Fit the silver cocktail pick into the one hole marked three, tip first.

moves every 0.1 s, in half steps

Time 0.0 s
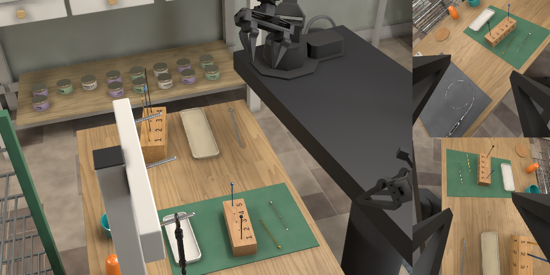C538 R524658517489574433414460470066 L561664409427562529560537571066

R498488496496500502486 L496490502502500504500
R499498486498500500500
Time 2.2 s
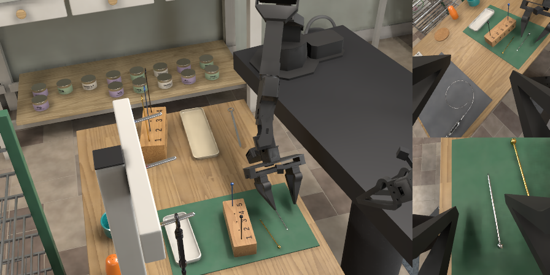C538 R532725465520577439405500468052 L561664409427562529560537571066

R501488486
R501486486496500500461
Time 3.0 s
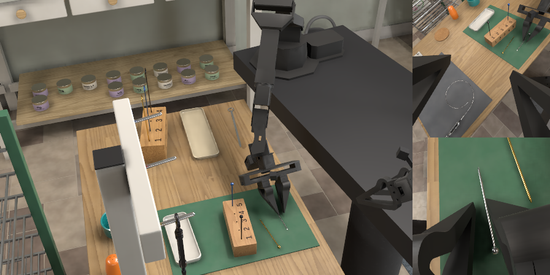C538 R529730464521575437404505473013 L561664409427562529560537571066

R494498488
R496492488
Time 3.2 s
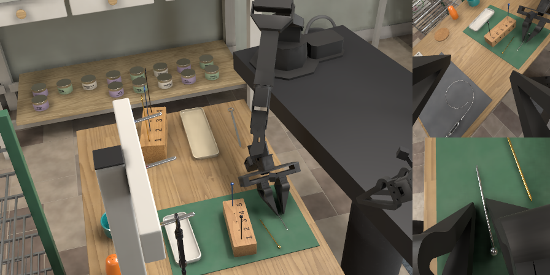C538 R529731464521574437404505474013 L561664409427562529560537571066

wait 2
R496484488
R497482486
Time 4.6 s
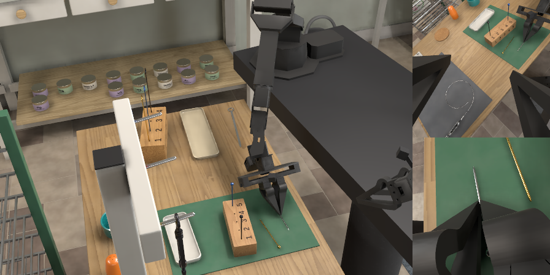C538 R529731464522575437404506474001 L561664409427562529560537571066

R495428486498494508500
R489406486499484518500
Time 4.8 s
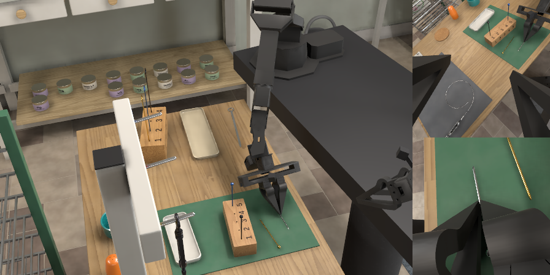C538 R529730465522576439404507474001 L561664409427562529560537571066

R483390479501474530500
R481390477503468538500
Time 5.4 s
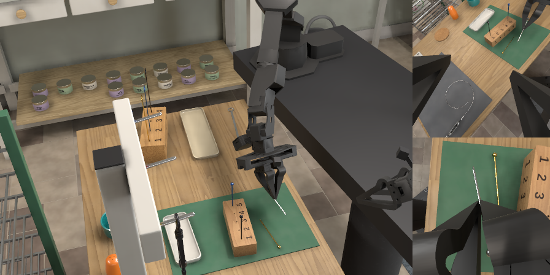C538 R525716464514587452413488453001 L561664409427562529560537571066

R479412479506464542500
R479414479506466542500
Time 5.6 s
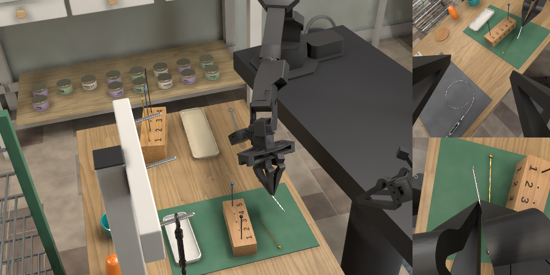C538 R524712464509590457420481444001 L561664409427562529560537571066

R479414477507468540500
R481416477505468540500
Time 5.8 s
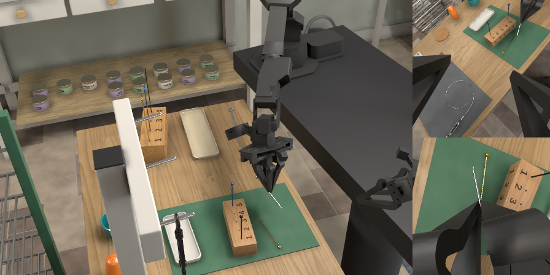C538 R522709463503592462427475436001 L561664409427562529560537571066

R481420477505468540500
R483424479505468540500
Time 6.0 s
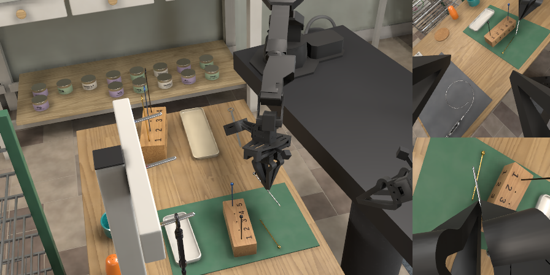C538 R521706463497594465436471429001 L561664409427562529560537571066

R483428481507468540500
R485432481507468540500
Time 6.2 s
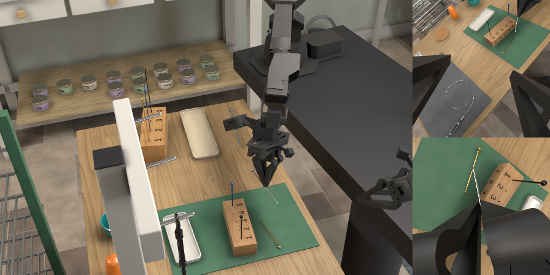C538 R520703462490594468446468422001 L561664409427562529560537571066

R483438481509468540500
R483448481509468540500
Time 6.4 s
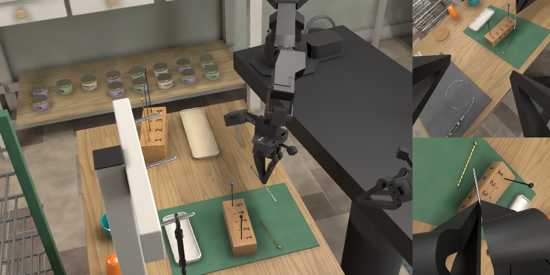C538 R519700461483594470457465417001 L561664409427562529560537571066

R485458481511468538500
R487470482511468538500
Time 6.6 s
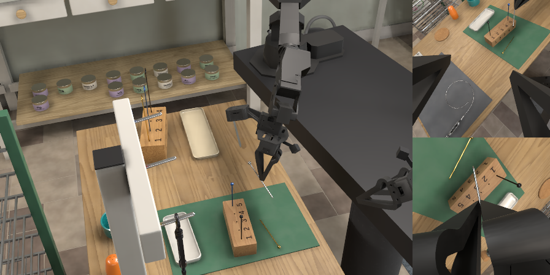C538 R517698460475593471469464412001 L561664409427562529560537571066

R489476484513468538500
R491478484511470538500
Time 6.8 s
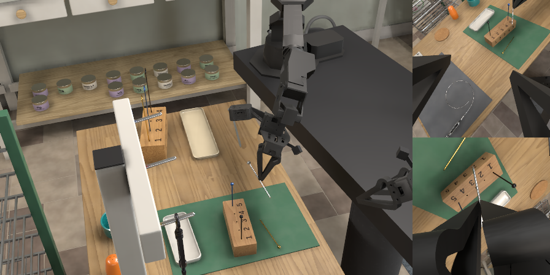C538 R516697460468591473480466408001 L561664409427562529560537571066

R491480484513470538500
R491482482511468540500
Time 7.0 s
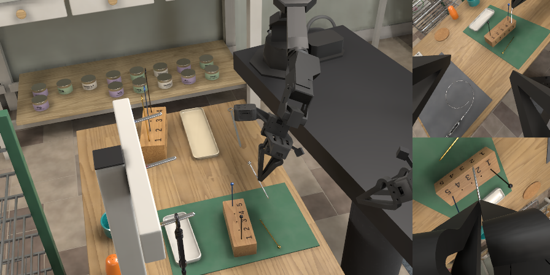C538 R516697459461588474491468406001 L561664409427562529560537571066

R491484482513468540500
R491486480511468540500
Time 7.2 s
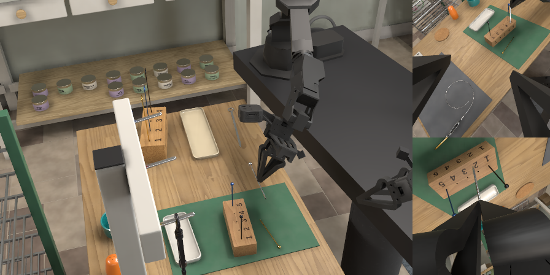C538 R515697458454585473503472404001 L561664409427562529560537571066

R491492480513468538500
R491494480513468538500
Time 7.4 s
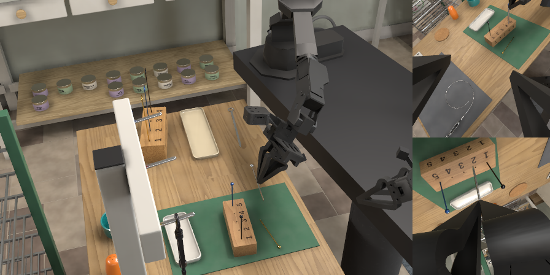C538 R514697457448581473514477404001 L561664409427562529560537571066

R491498480513468538500
R493500480511468538500
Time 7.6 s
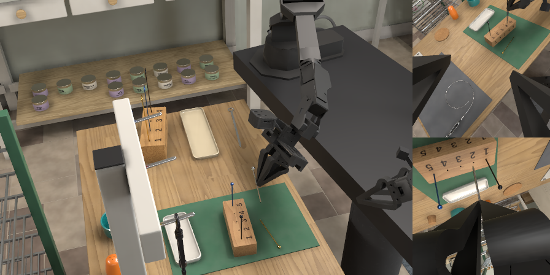C538 R513698456442576472525483405001 L561664409427562529560537571066

R495506482513470538500
R491514482511472532500
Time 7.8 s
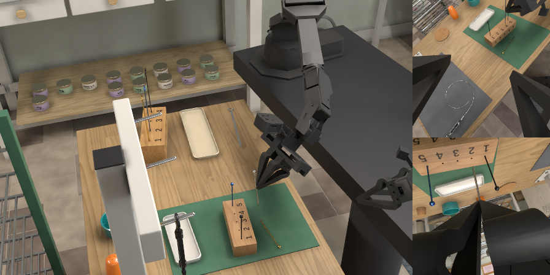C538 R513699455437571469534490406001 L561664409427562529560537571066

R487518482509478526500
R483516483
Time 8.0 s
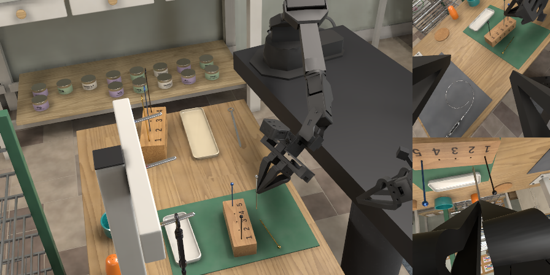C538 R512702454434567467541496409001 L561664409427562529560537571066

R480510487502492510500
hold
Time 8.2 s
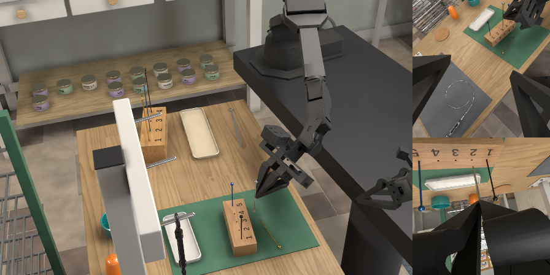C538 R511704454433566467543499410001 L561664409427562529560537571066

hold
R492484490
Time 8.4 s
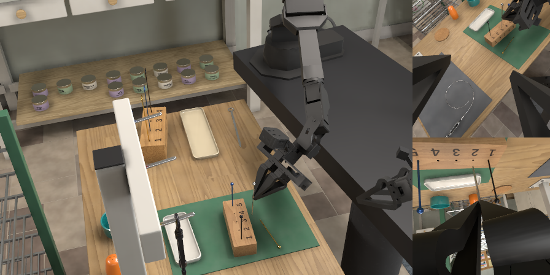C538 R510705453432566467543500410001 L561664409427562529560537571066

hold
R494482492
R484478495494502500500
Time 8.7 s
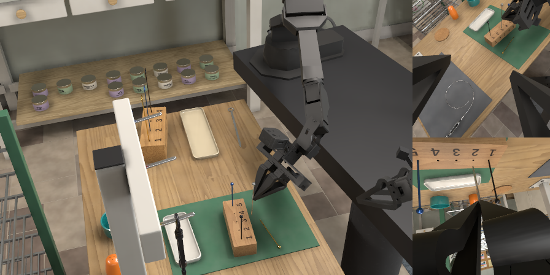C538 R510705453432566467544500410001 L561664409427562529560537571066

R472480503492504498500
R462496513494506496500
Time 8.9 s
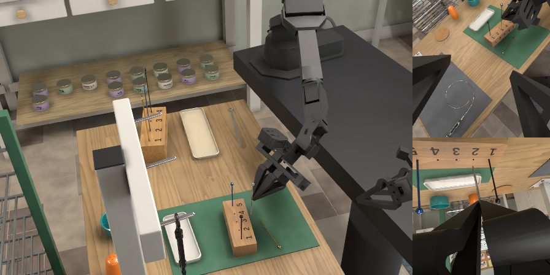C538 R509706454432566467543499410001 L561664409427562529560537571066

R455510518496506496500
R460508511494506496500
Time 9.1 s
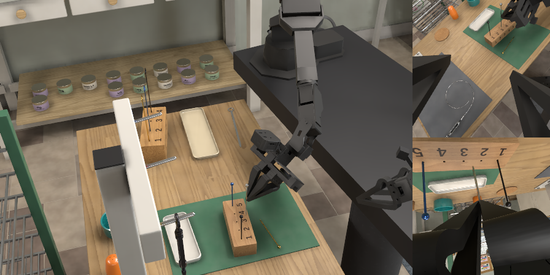C538 R506708456433567469541499409001 L561664409427562529560537571066

R470504501492504496500
R480502493
